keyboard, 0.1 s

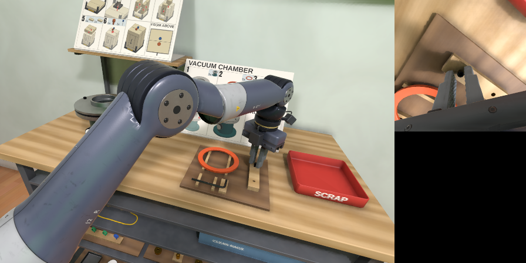R 211 364 499, 0 100 0, 63 0 -78, 16. Base. Camera 405, 4 48 88, 100 -8 0

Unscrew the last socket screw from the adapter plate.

> r1 w1 z7
